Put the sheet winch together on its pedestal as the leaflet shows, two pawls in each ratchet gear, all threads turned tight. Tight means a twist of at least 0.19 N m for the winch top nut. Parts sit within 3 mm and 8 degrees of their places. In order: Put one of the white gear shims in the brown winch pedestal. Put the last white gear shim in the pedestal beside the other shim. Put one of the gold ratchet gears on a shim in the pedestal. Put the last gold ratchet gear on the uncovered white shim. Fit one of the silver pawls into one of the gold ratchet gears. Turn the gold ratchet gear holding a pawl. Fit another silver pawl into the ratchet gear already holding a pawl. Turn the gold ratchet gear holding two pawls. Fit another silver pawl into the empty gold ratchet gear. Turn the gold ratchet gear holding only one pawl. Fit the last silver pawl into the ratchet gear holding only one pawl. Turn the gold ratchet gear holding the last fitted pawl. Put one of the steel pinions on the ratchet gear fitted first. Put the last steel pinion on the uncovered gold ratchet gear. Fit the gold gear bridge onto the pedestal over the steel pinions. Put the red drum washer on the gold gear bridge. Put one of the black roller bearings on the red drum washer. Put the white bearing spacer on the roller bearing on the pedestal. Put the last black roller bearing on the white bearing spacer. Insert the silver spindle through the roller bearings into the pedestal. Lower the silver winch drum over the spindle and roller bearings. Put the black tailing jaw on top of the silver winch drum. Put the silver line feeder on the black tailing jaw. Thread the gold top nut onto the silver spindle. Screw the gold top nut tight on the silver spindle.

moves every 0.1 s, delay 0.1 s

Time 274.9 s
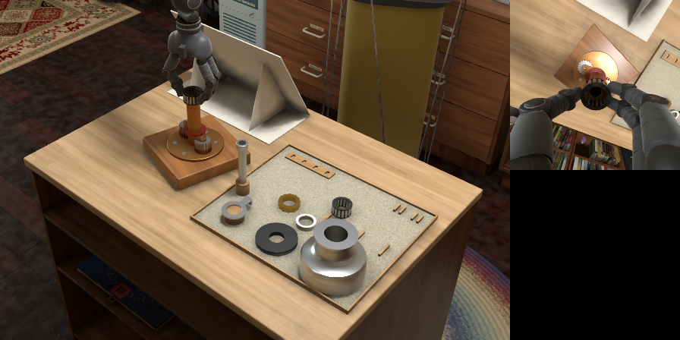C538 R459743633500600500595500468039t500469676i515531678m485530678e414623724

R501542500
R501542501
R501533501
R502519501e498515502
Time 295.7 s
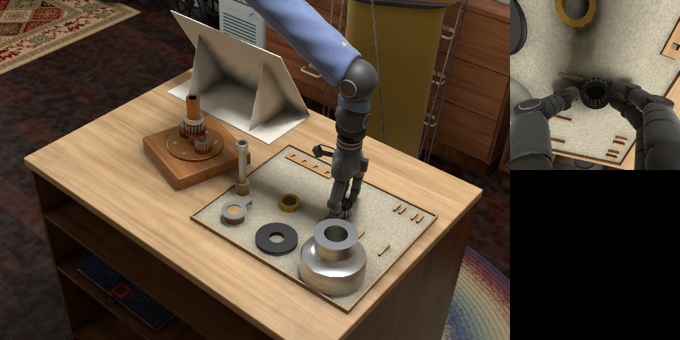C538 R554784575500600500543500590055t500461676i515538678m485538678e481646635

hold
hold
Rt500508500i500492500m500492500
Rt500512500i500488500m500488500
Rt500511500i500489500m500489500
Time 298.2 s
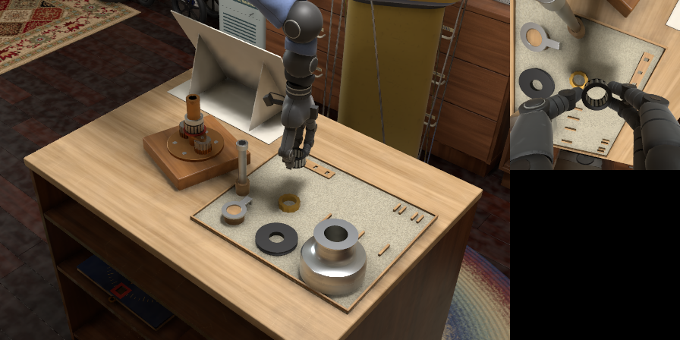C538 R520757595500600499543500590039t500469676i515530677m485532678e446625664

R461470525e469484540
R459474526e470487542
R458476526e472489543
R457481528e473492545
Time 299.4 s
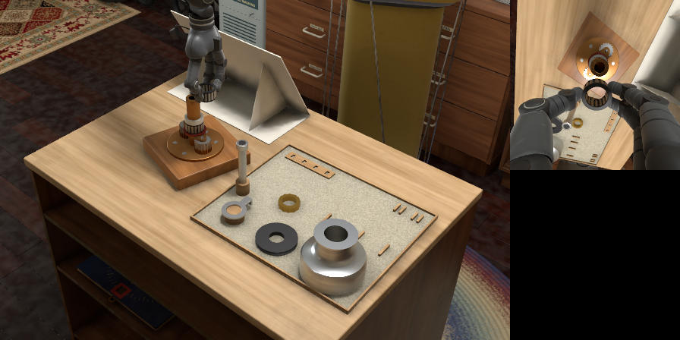C538 R464734630501600499543500590039t500469676i515530677m485532678e415619723

R489505508
R497503503
R500501501
hold
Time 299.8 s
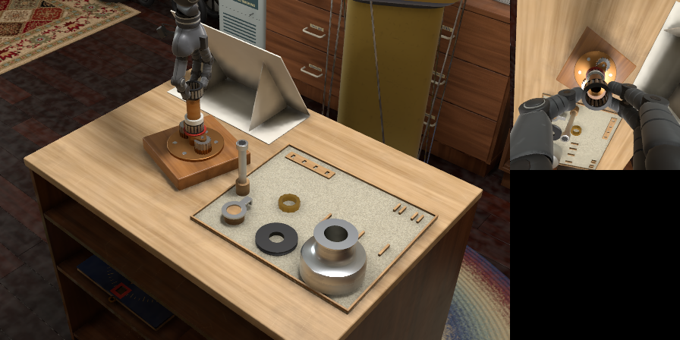C538 R459736633500600500543500590039t500469676i515530677m485532678e414621726

hold
hold
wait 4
R501501500
R501503500
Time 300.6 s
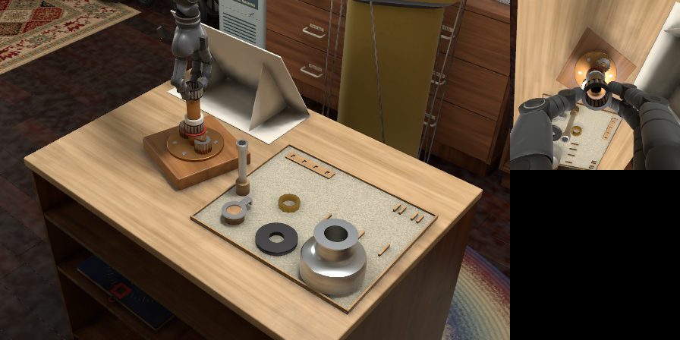C538 R459736633500600500543500590039t500469676i515530677m485532678e414621725

R501505501
R501505501
R501504501
R501502501
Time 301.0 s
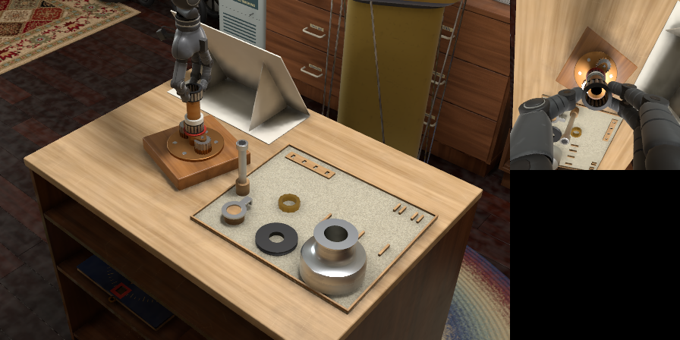C538 R459738632500600500543500590039t500469676i515530677m485532678e414621725

R501501500
hold
R502500500
R503500500
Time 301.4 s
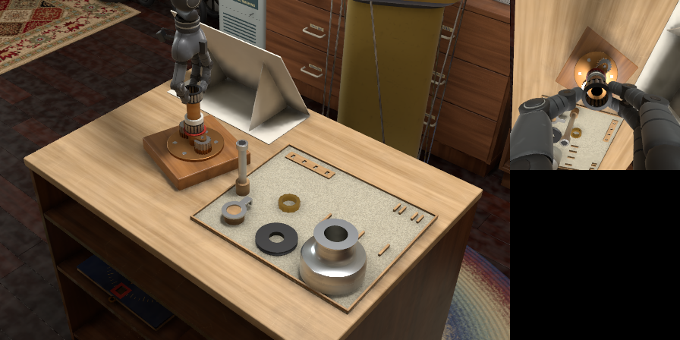C538 R458738632500600500543500590039t500469676i515530677m485532678e414622725

R503500501
hold
R502500502
R501500502
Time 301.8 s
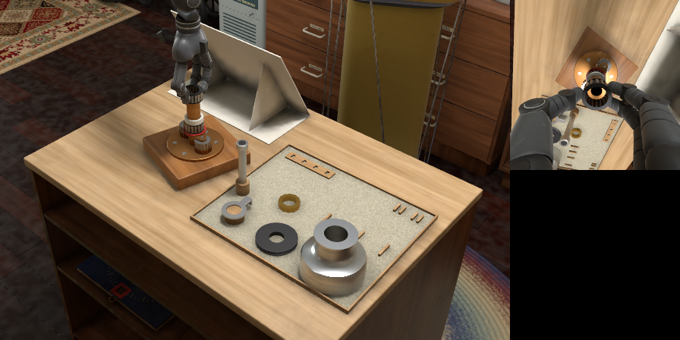C538 R459739633500600500543500590039t500469676i515530677m485532678e414622725

hold
R500500501
R500501500
hold
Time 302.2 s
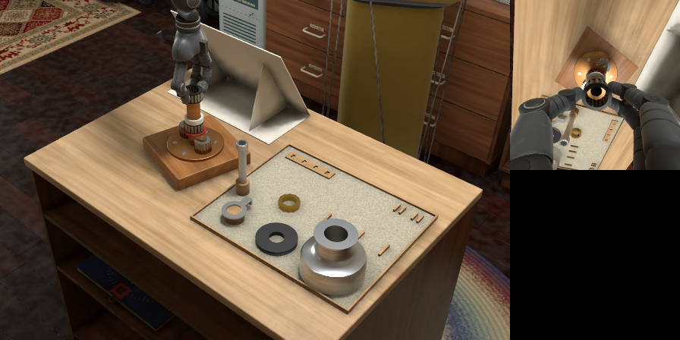C538 R458739633500600500543500590039t500469676i515530677m485532678e414622725

hold
R502500501
hold
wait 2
R502510501
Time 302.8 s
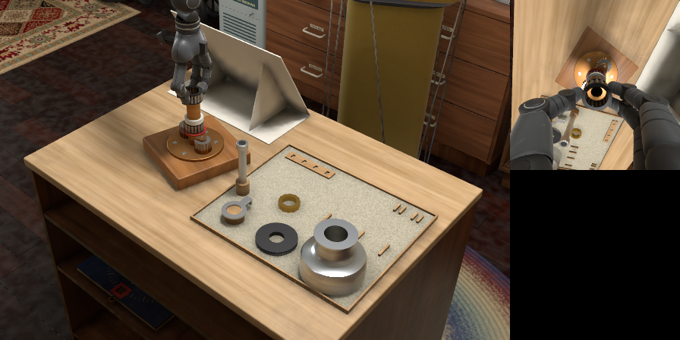C538 R459739633500600500543500590039t500469676i515530677m485532678e414622725

R502522501
R502529500
R502529500e500508495
R502520501e500505497
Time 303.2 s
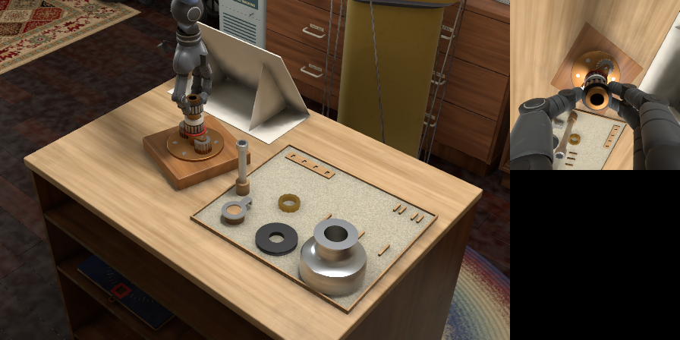C538 R459750632500600500544500590039t500469676i515530677m485532677e415626722

R501509501e500503500
R501503501
hold
hold
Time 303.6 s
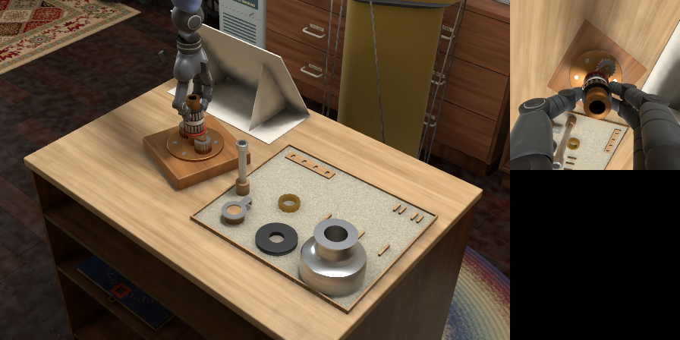C538 R459752632500600500543500590039t500469676i515530677m485531677e415626721

Rt500512497i500490498m500489498
Rt500504499i500497499m500496499
Rt500499500i500501500m500501500
Rt500498500i500502500m500502500
Rt500497500i500503500m500503500
R502501501t500497500i500503500m500503500
Rt500497500i500503500m500503500
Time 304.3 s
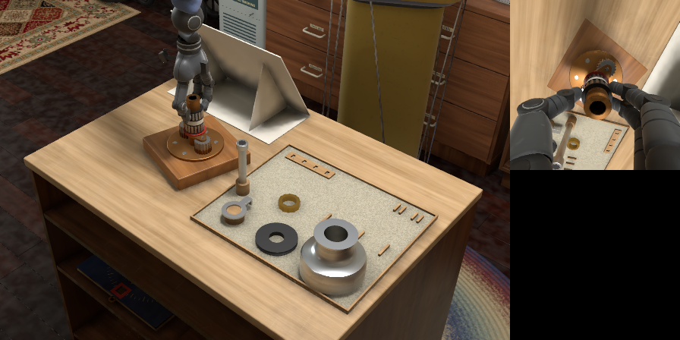C538 R459753632500600500543500590046t500466676i515533677m485535678e415626721

Rt500497500m500501500
R501499501i500502500m500501500
R501498501
R501494501t500499501
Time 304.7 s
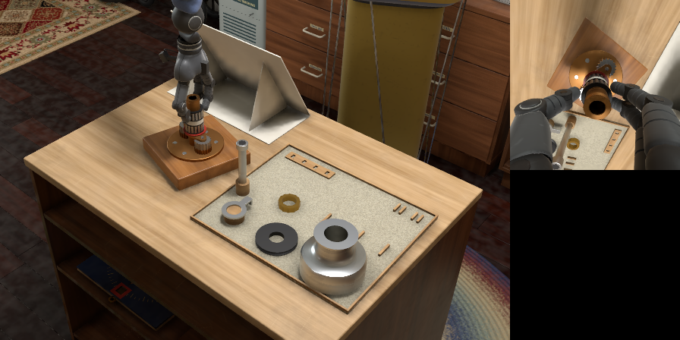C538 R459753632500600500543500590051t500463676i515536677m485536678e415626721

R502486500
R504477500
R510472498500501500500i500501501
R519471495500503500500
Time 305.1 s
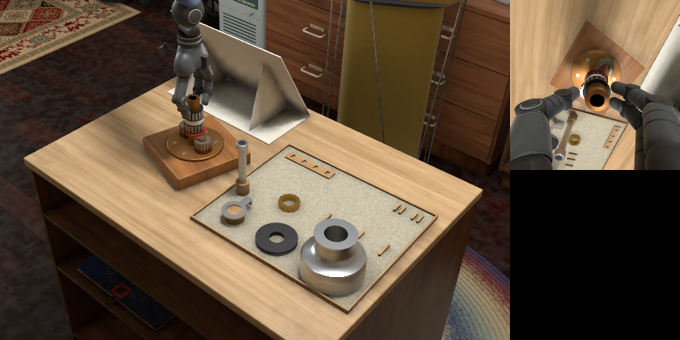C538 R460746632500600499544500590052t500462677i515536678m485537678e415624723

R531478489501504500500e508485478
R540488483501506500500e512486466
R543495476500507500500e516490458
R541498471500508500500
